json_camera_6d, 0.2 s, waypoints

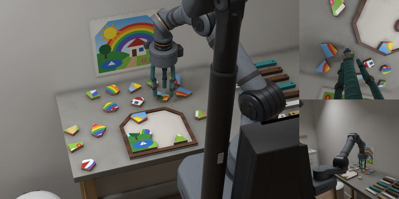R 52 -33 1784, 2 76 64, -13 64 -76, 52. Base. Camera 1947, -2 -76 -64
{"arm": {"position": [0.052, -0.033, 1.784], "rotation": [0.991, 0.069, -0.114, -0.131, 0.641, -0.756], "gripper": 0.052}, "base": [0.000, 0.000, 0.000]}

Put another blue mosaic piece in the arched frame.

{"arm": {"position": [0.052, -0.022, 1.794], "rotation": [0.993, 0.060, -0.099, -0.115, 0.642, -0.758], "gripper": 0.052}, "base": [0.000, 0.000, 0.000]}
